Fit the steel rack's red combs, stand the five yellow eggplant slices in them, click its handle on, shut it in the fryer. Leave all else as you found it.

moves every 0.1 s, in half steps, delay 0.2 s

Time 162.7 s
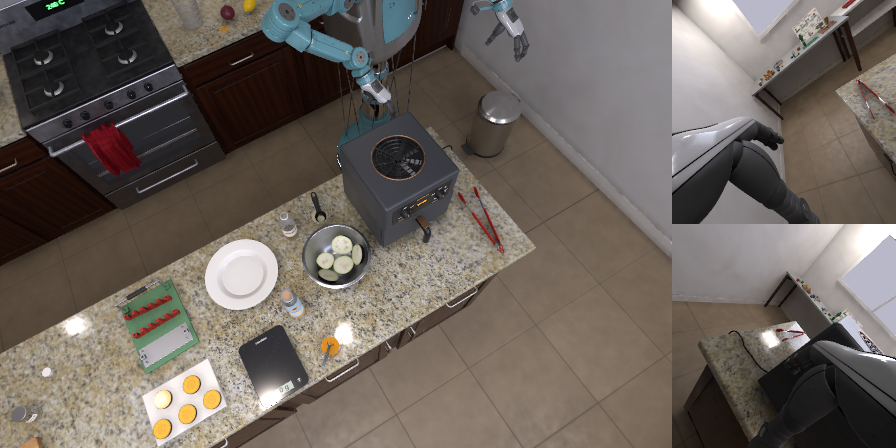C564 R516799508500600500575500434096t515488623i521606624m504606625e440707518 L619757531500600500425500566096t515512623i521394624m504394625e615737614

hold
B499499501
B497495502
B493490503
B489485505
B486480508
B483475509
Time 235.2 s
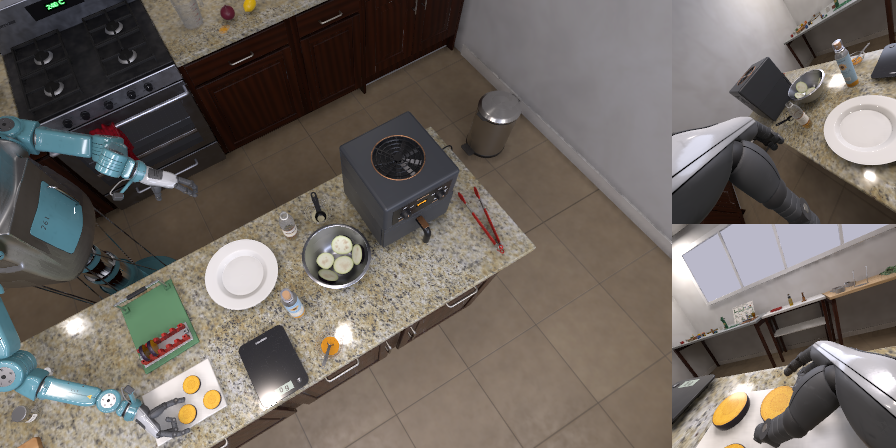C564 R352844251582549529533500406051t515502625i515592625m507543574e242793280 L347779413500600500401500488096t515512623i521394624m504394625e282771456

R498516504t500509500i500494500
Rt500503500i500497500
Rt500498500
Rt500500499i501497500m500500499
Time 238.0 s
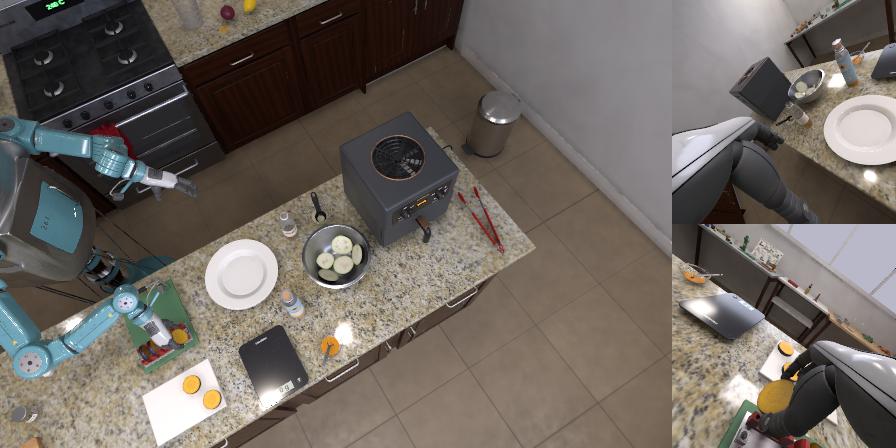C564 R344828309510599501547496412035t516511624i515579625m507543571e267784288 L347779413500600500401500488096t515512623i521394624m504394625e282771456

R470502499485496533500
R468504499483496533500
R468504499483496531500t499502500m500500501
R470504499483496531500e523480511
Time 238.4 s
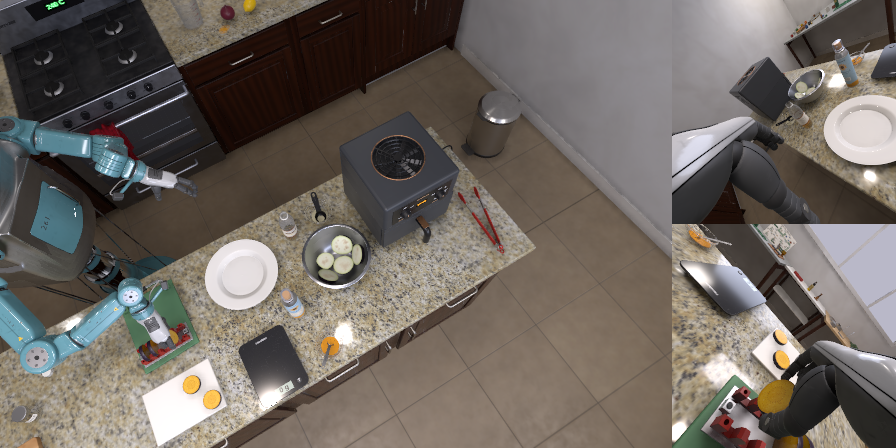C564 R336828309487599489550497414035t516511624i515579625m507543571e271784291 L347779413500600500401500488096t515512623i521394624m504394625e282771456

R470504499485496533500e532448503
R472506495485496531500t500501500e532440501
R476514495487498525500e522464505
R484520497493500516500e512486507
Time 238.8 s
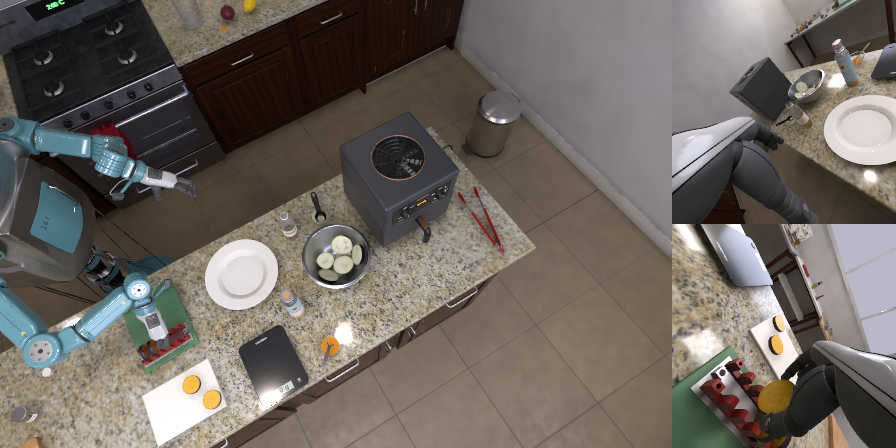C564 R329829308466591478553499415035t515511624i515579625m507543572e277776292 L347779413500600500401500488096t515512623i521394624m504394625e282771456

R492514498496500508500e504496504
R498504500e500502502
hold
hold
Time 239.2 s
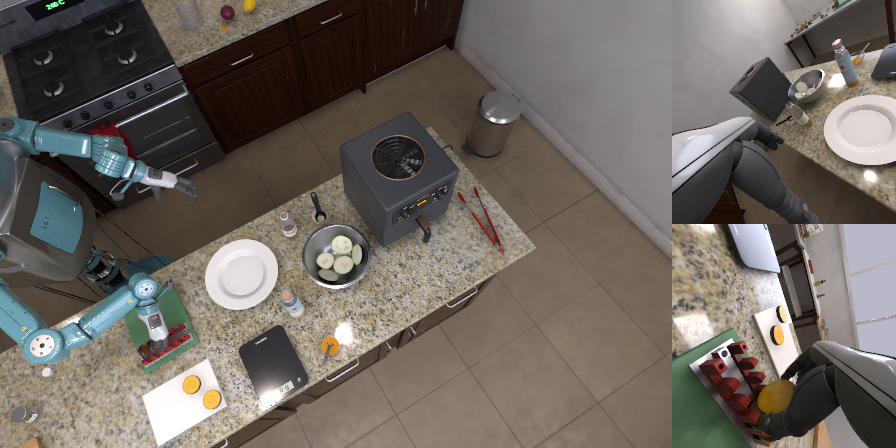C564 R326831307459587474554500416035t515511624i515579625m507543572e279774294 L347779413500600500401500488096t515512623i521394624m504394625e282771456

R502510500
R502520500
R500526498
R500526498
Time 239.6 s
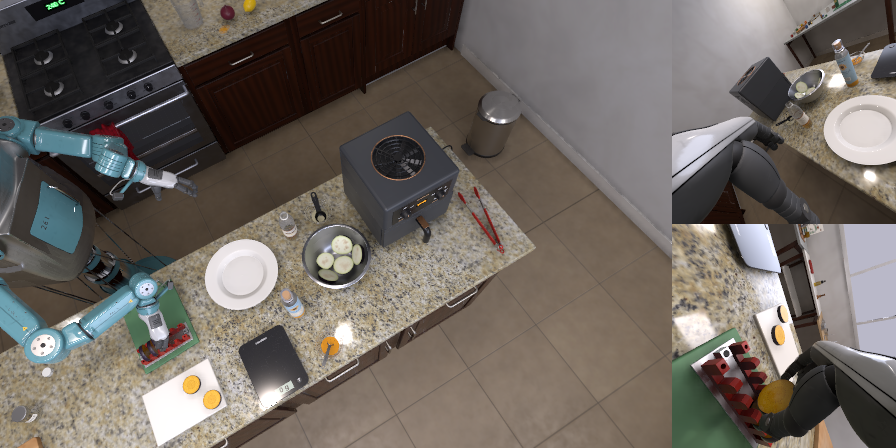C564 R327833307459587474554500416035t515511624i515579625m507543572e279776294 L347779413500600500401500488096t515512623i521394624m504394625e282771456

R500528500
R500528500
R500518500
hold
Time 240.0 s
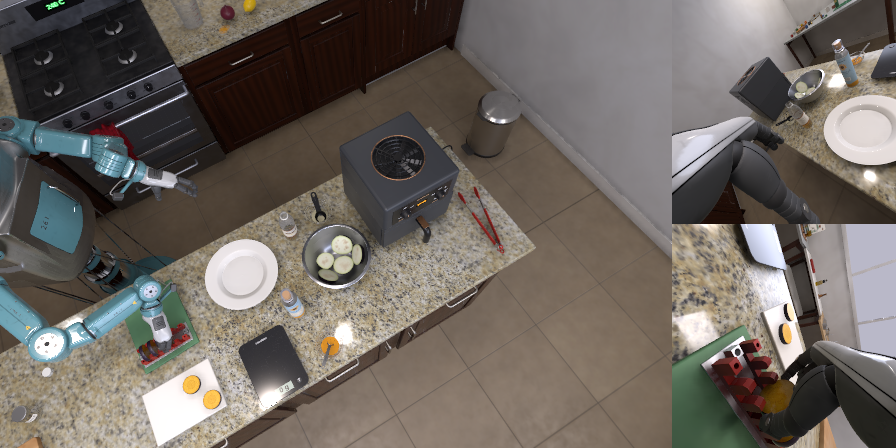C564 R326839307459587474554500416035t515511624i515579625m507543572e279778295 L347779413500600500401500488096t515512623i521394624m504394625e282771456

R500500500
hold
Ri500499500
Rt500501500
Rt500499500i500501500
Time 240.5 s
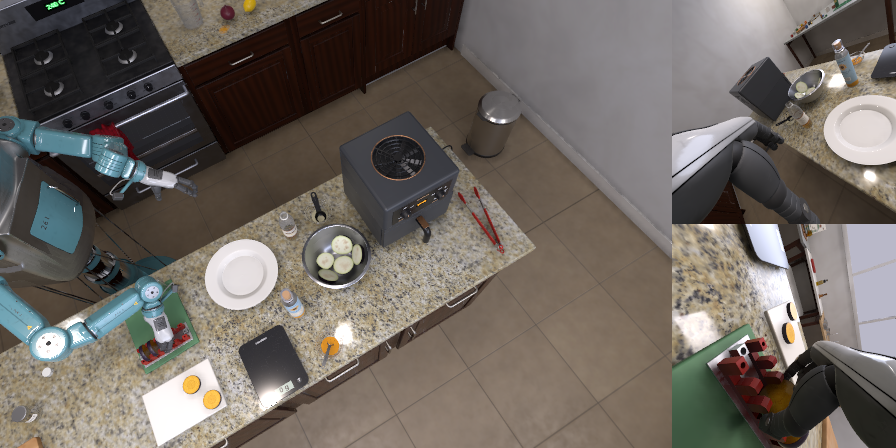C564 R327840307459587474554500416035t515511624i515579626m507543572e278778296 L347779413500600500401500488096t515512623i521394624m504394625e282771456

Rt500498500i500502500
Rt500497500i500502500
Rt500497500i500503500
Rt500494500i500507500
Rt500491500i500511500m500500501
Rt500494500m500500502
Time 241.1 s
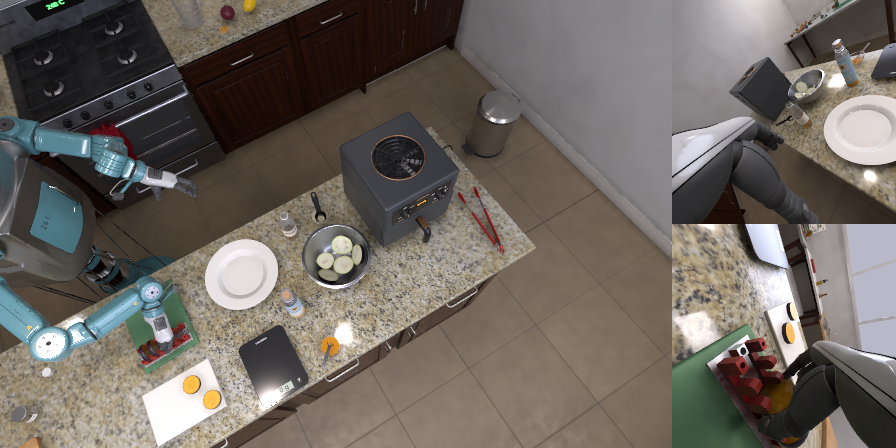C564 R327840307459587474554500416040t515508624i515582626m507543572e278778296 L347779413500600500401500488096t515512623i521394624m504394625e282771456

hold
R500498500
R500484500
R502468500
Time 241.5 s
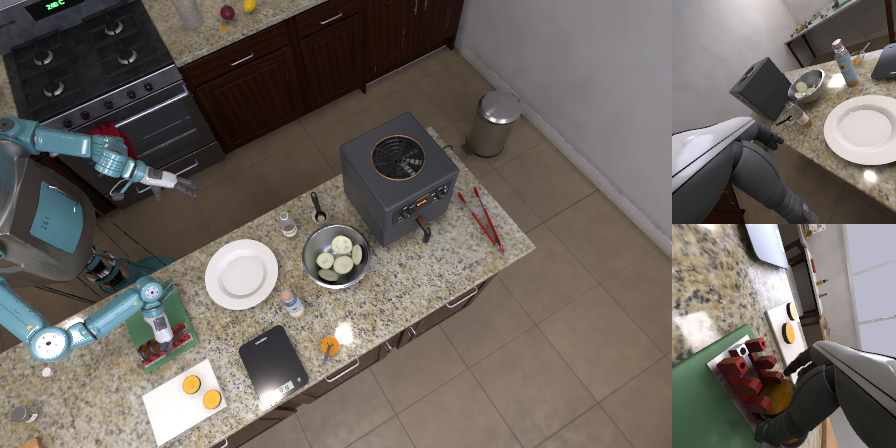C564 R327840307459587474554500416052t515501624i515592626m507543573e278778296 L347779413500600500401500488096t515512623i521394624m504394625e282771456

R506460498504500494500
R512462493507502488500
R521474487513502479500m500500501
R529486485517500473500
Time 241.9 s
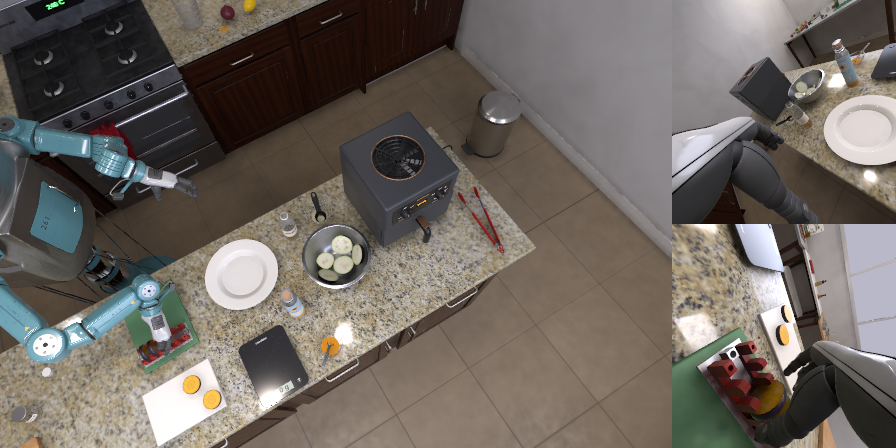C564 R328834307462589475554500416052t515501624i515592626m507543574e278775293 L347779413500600500401500488096t515512623i521394624m504394625e282771456

R531492483519500471500
R531492483519500469500
R531494483519500469500e473484469
R531494483519502469500
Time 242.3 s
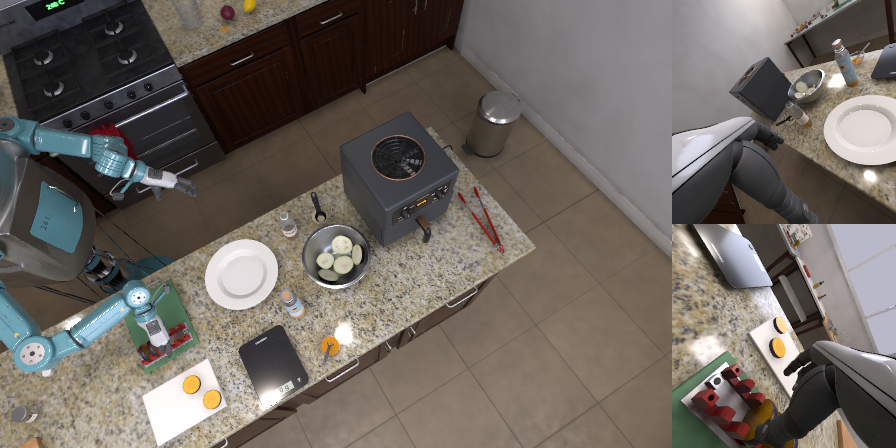C564 R334831304480597487553500415052t515501624i515592626m507543574e272773286 L347779413500600500401500488096t515512623i521394624m504394625e282771456

R529496481519502469500
R527498479519500469500
R523500477519500469500
R521502475519502469500
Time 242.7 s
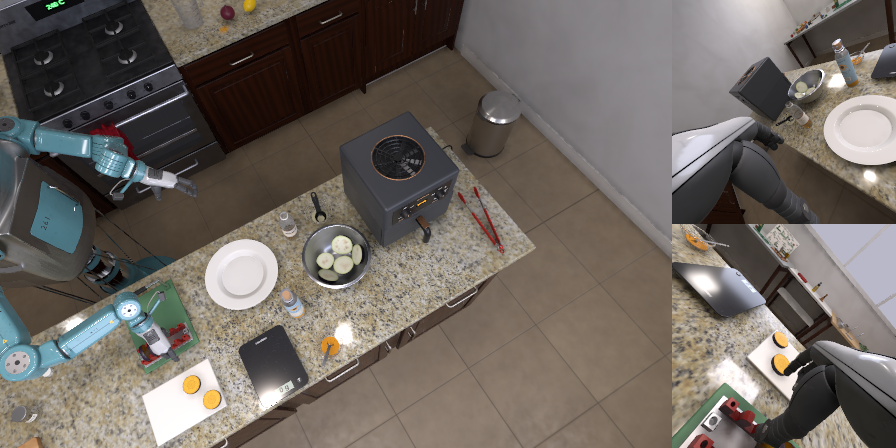C564 R342830300502600501552499415052t515501624i515592626m507543574e266771281 L347779413500600500401500488096t515512623i521394624m504394625e282771456

R519506473519502469500
R517508471519500469500
R515508467519500467500
R510512465519500467500
